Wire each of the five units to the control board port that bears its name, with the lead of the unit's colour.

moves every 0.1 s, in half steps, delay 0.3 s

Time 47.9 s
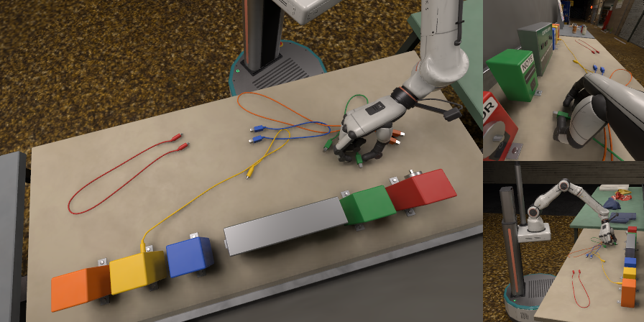C571 R582670306502587450400500495014t524541655i525592656m509562605r486557594l469555585e582556421

R494496501
R488496500
R484496501
R482496502
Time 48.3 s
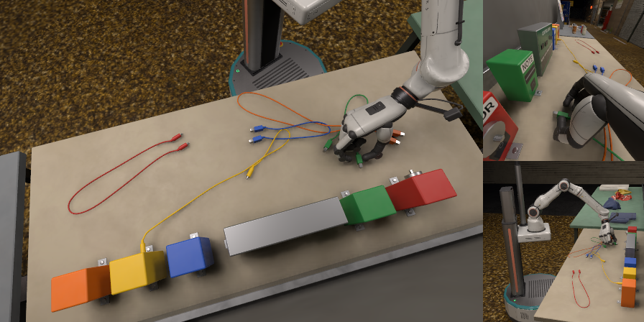C571 R582670306502587450400500495014t524541655i525592656m509562605r486557594l469555585e582555421

R484496501
R484498501
hold
hold
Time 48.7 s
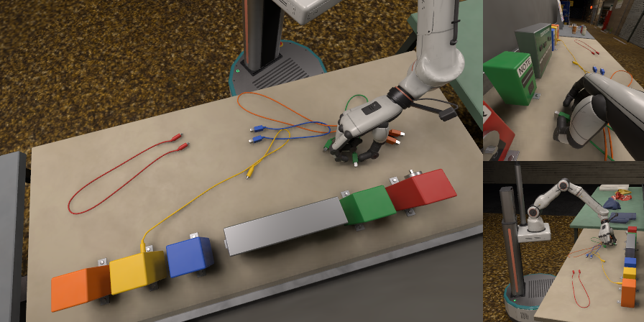C571 R578670306502587450400500495014t524541655i525592656m509562605r486557594l469555585e580555421

hold
hold
hold
R495496503
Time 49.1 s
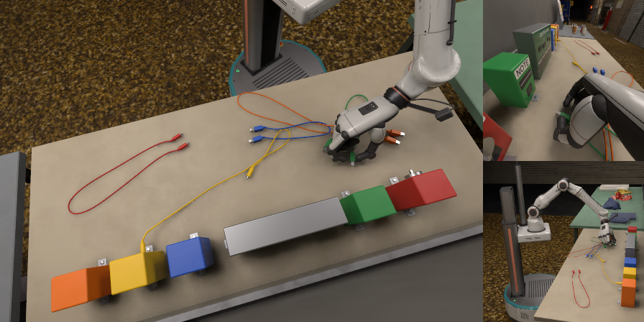C571 R577670306502587450400500495014t524541655i525592656m509562605r486557594l469555585e580554421

R490492504
R488492503
R486494504
R484496505
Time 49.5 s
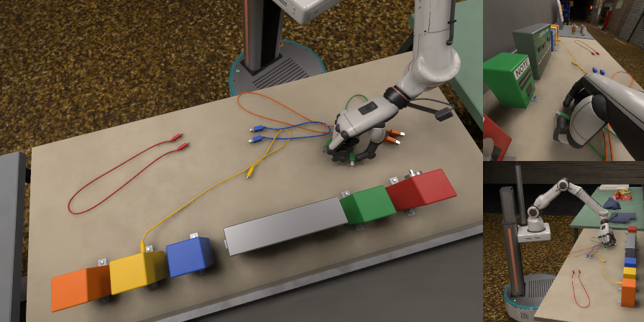C571 R576669306502587450400500495014t524541655i525592656m509562605r486557594l469555585e579554422

R486496504
R489500505
R489502505
R489502505
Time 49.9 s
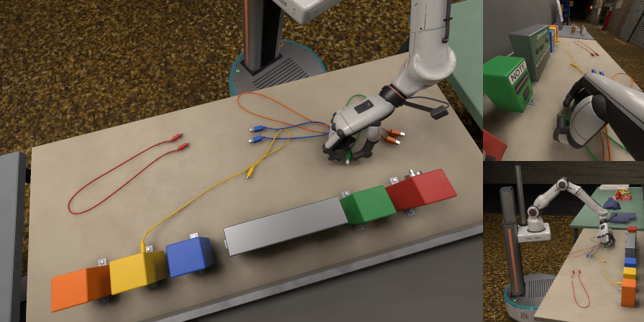C571 R573668306502587450400500495014t524541655i525592656m509562605r486557594l469555585e578553422

R490502504
hold
hold
hold
